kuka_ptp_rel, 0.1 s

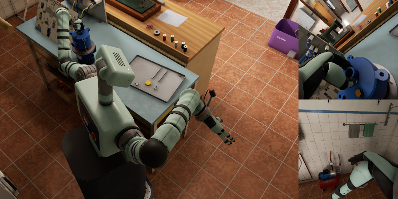R joints 24 147 7 130 -119 105 -50, 369 -391 480, 68 -20 -71, -26 -96 2, 81, tips 13 -10 103, 18 89 104, 3 90 105. L joints -11 58 80 84 97 -126 26, 170 750 262, 0 -2 -100, -84 -55 1, 24, tips 13 -21 104, 20 -57 105, 5 -58 105. Torso joints 271. Base. Camera -208 -745 1438, 32 53 -79, 86 -51 1

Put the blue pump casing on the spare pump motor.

L: PTP_REL {A1 0.15, A2 -0.22, A3 -0.07, A4 -0.10, A5 -0.37, A6 0.28, A7 -0.42}
L: GRIP(9.3)
